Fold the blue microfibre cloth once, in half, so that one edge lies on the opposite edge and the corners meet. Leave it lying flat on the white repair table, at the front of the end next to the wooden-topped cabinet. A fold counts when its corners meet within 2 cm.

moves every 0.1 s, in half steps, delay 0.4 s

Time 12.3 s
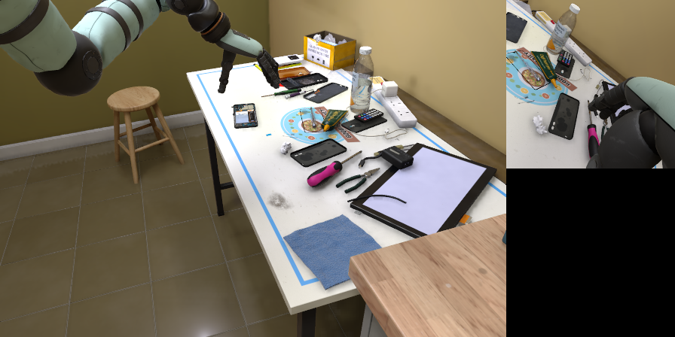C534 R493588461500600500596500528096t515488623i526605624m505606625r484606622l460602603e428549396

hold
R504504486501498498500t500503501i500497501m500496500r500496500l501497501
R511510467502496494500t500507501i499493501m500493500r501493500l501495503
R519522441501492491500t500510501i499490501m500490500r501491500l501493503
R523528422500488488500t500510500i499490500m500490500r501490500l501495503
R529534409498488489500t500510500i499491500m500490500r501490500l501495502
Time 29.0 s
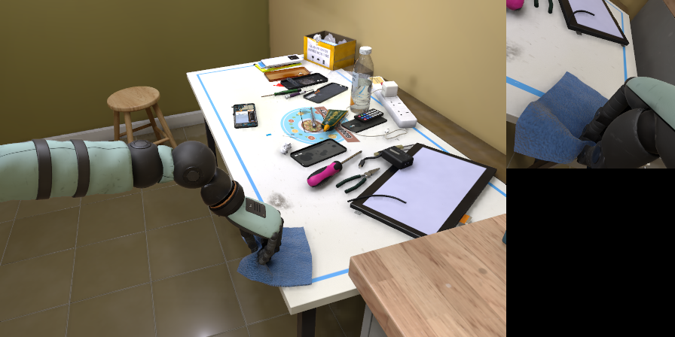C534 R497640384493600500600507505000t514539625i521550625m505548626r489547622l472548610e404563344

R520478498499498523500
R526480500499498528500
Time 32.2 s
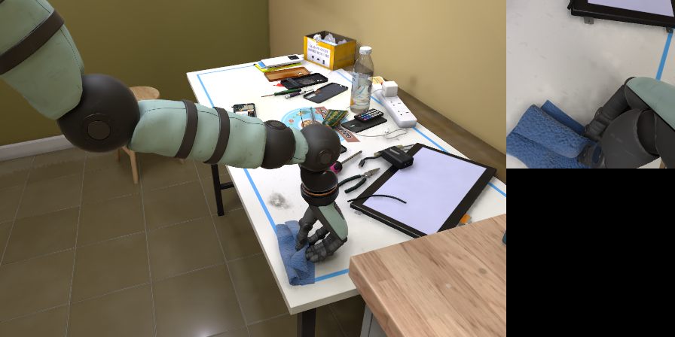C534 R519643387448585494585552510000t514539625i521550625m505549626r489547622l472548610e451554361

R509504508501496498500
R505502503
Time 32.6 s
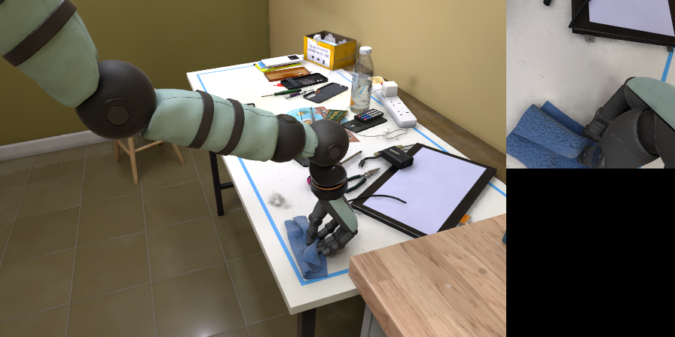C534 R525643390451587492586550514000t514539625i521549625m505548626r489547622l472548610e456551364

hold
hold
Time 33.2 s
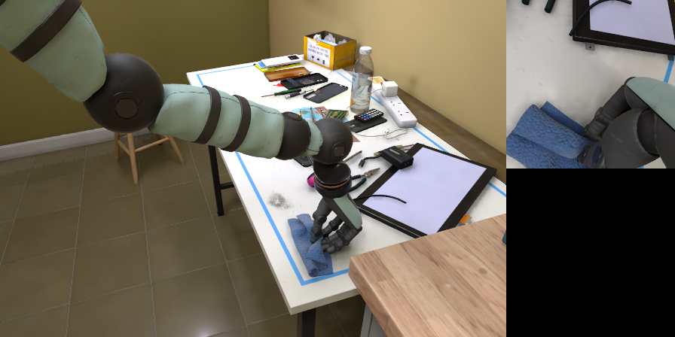C534 R527643392452587491586548516000t514538625i521549625m505548626r489547622l472548610e458550365

R467472493502502485500
R460474492502504482500
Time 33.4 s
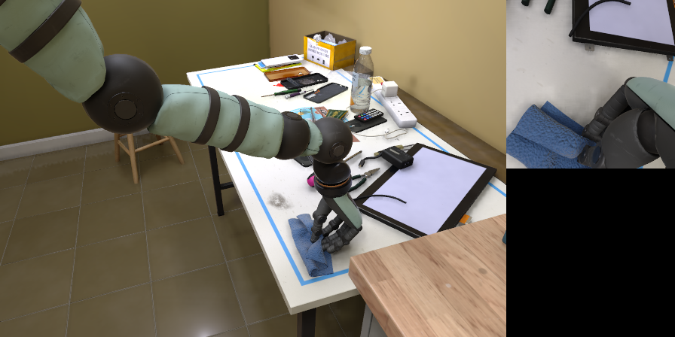C534 R527643392453588492586548516000t514539625i521550625m505549626r489547622l472548610e457550364

R454480490503504481500
R451488488504504479500
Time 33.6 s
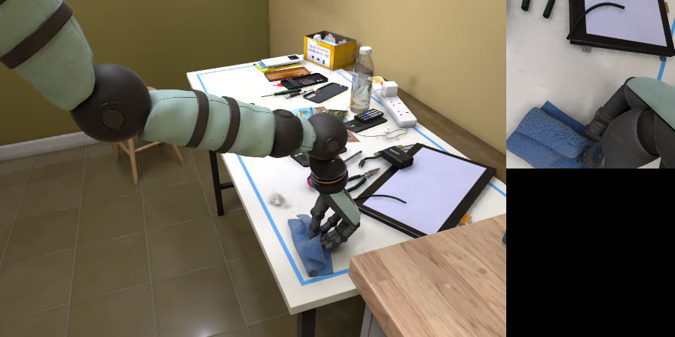C534 R526640391455589492588545515000t514539625i521550625m505549626r489547622l472548610e452553363

R445500489504506479500
R448508488502506478500
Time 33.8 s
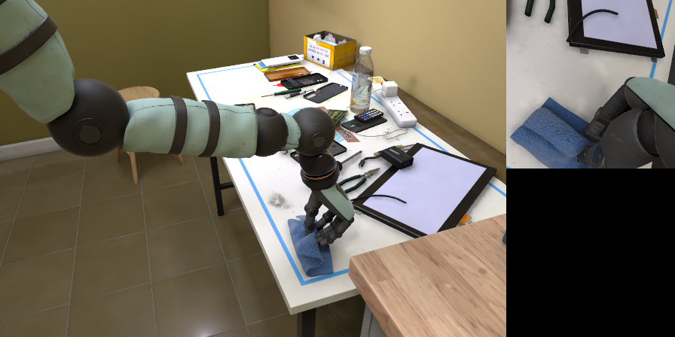C534 R523637391460592494590540515000t514539625i521550625m505549626r489547622l472548610e444557361

R454516490502502478500
R460520492502500478500
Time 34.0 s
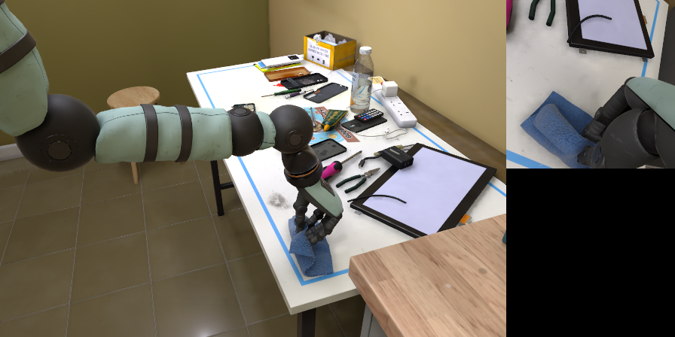C534 R519635390466594495593535514000t514539625i521550625m505548626r489547622l472548610e434560358

R469522492501500479500
R477520495502500482500
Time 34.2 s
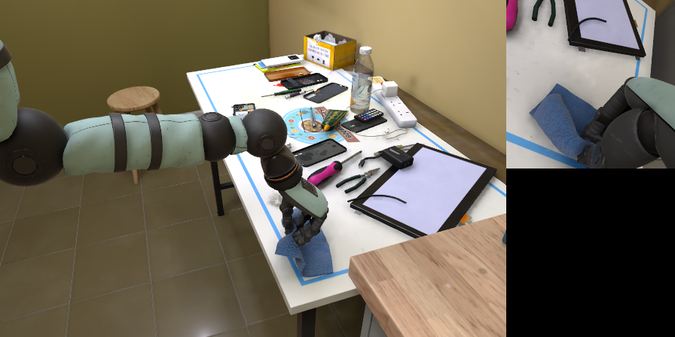C534 R512634389475597497596525512000t514539625i521550625m505548626r489547622l472548610e424562354

R489510498502500489500
R496504500
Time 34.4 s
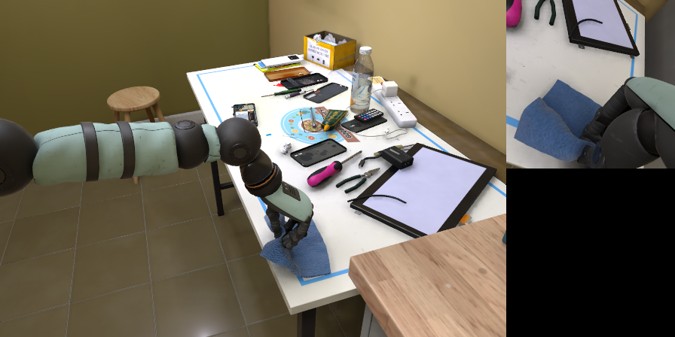C534 R507636387484599498598516511000t514539625i521550625m505548626r489547622l472548610e416563351

R502500501
hold
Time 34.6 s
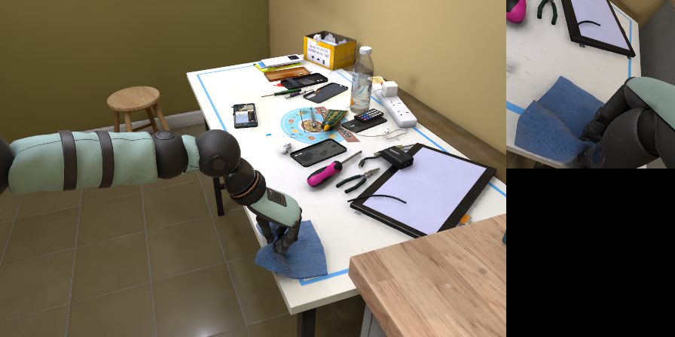C534 R504638386492600499599509511000t514538625i521550625m505548626r489547622l472548610e410563348

hold
R511498502500500512500
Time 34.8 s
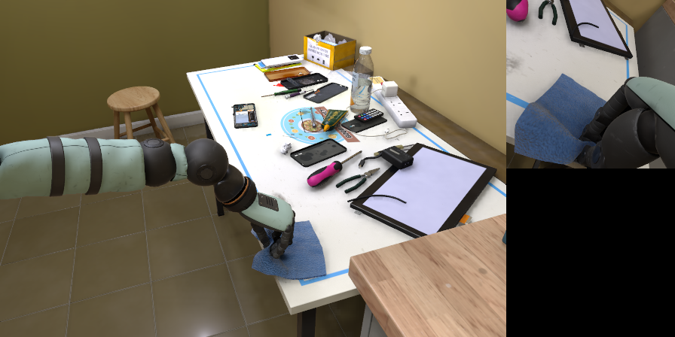C534 R503640386496600499599504511000t514538625i521550625m505548626r489547622l472548610e408563346

R520494506498500522500
R531490508496500528500
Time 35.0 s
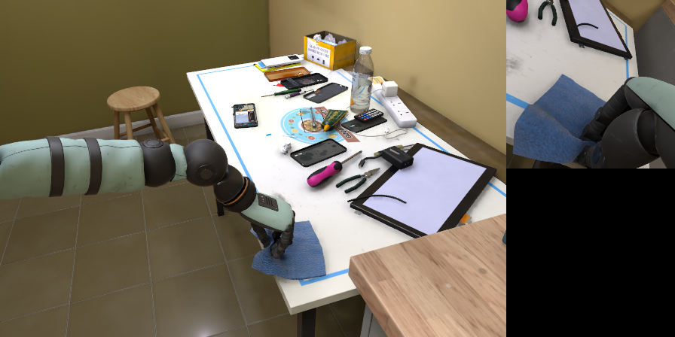C534 R503640386496600500599504511000t514538625i521550625m505548626r489547622l472548610e408563346

R529496507497498531500
R533500507497498531500
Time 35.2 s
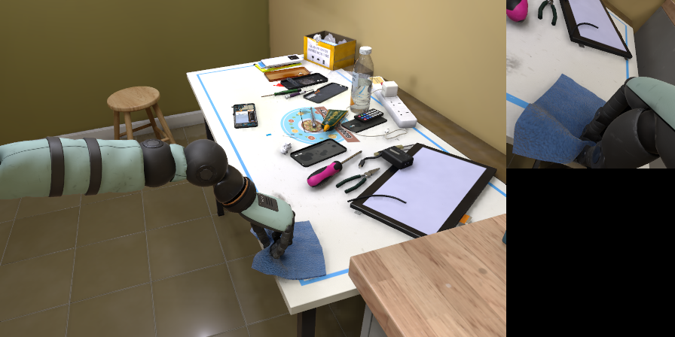C534 R503640386496600500599504511000t514538625i521550625m505548626r489547622l472548610e408563346

R535506508497498531500
R532510509495500530500
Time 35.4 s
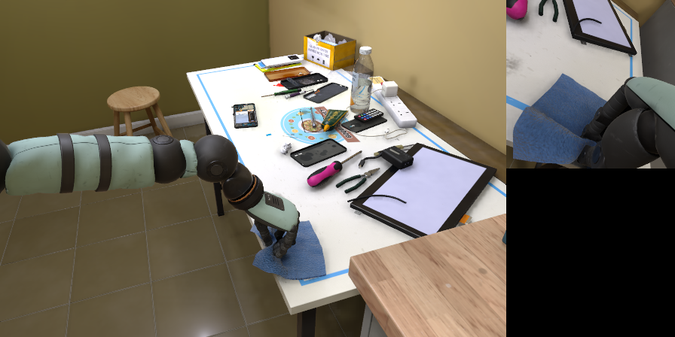C534 R505639387488599499599512511000t514538625i521550625m505548626r489547622l472548610e412563349

R527512505496500528500
R520512506498500522500
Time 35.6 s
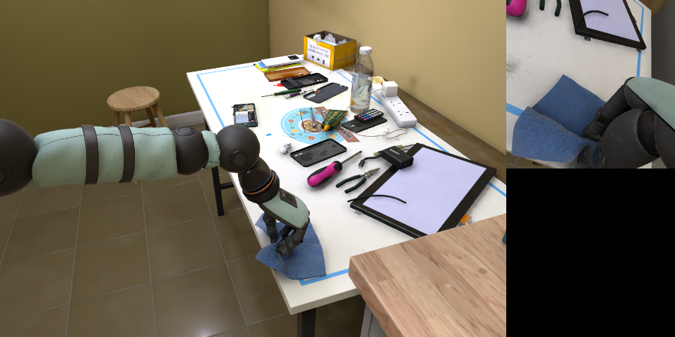C534 R507639387479598498597521511000t514539625i521550625m505548626r489547622l472548610e419563352

R515510502498500518500
R506506502498500511500
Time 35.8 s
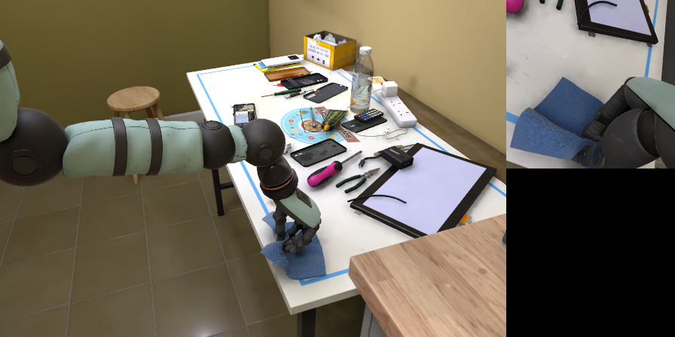C534 R511639388465594496593535512000t514539625i521550625m505548626r489547622l472548610e429561356

hold
hold
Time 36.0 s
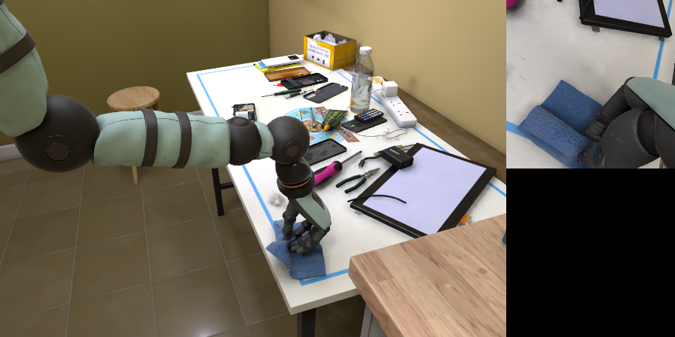C534 R513640389455589495588546511000t514539625i521550625m505549626r489547622l472548610e438559359

hold
hold
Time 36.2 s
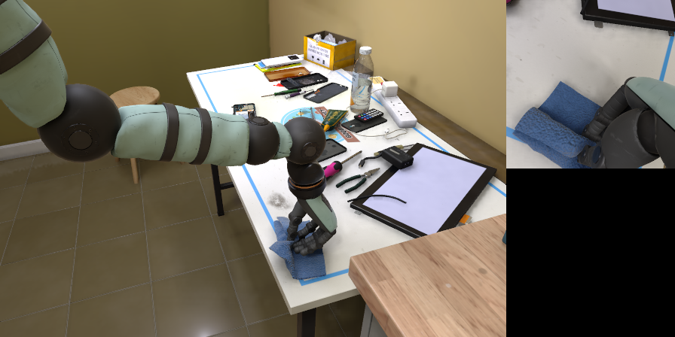C534 R515642389448586494585552511000t514539625i521550625m505549626r489547622l472548610e445556361

hold
hold
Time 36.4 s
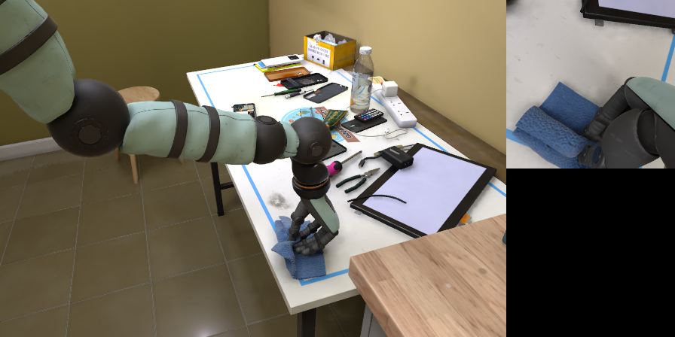C534 R515642389447585494584553510000t514539625i521550625m505549626r489547622l472548610e446556361

hold
R500498500502500489500t502513496i500494498m500497498r500503500l499503500
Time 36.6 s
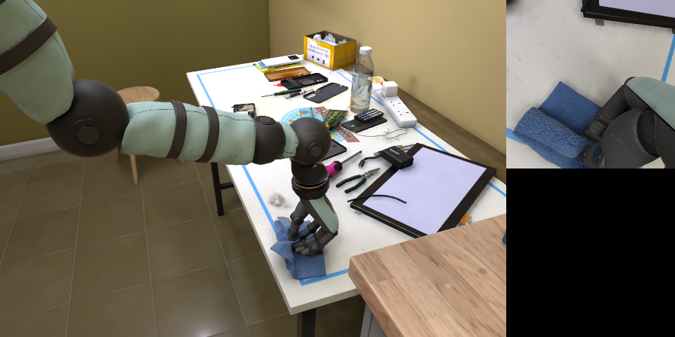C534 R515642389448585494584553510000t514539625i521550625m505549626r489547622l472548610e446556361

R499496502503500476500t501497499i501510501m500510500r499514502l498511502
R497498501505500470500t501478501i502525502m500526501r497529501l494527501
R504496500504500467500t501473500i503527500m500532499r497530499l494529500
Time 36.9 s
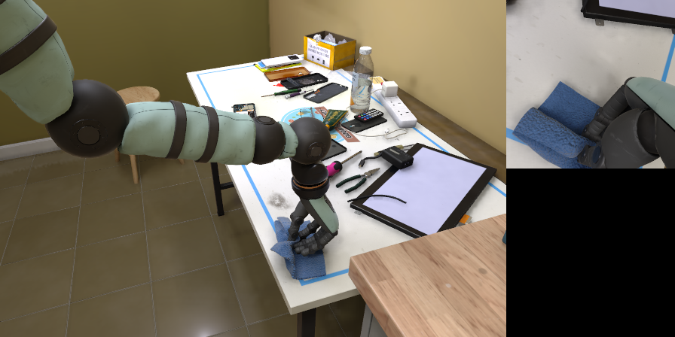C534 R515642389448585494584553510000t514539625i521550625m505549626r489547622l472548610e446556361

R509494501504500464500t500477500i502518499
R512496503505500463500t500489499i501512498r499509499l498510498
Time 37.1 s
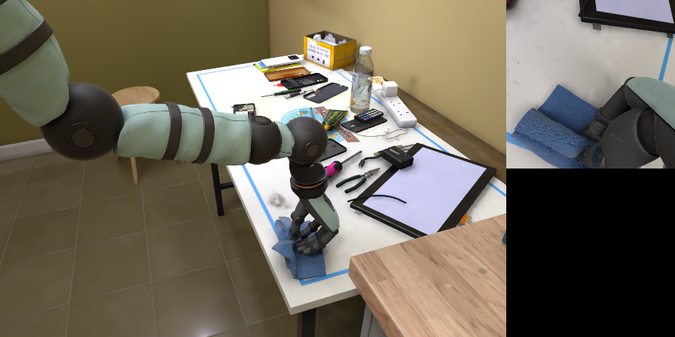C534 R516641389453588494587548511000t514539625i521550625m505550626r489549622l471550610e444557361

R518498502504500464500
R522496502503500469500i500504500r500501500
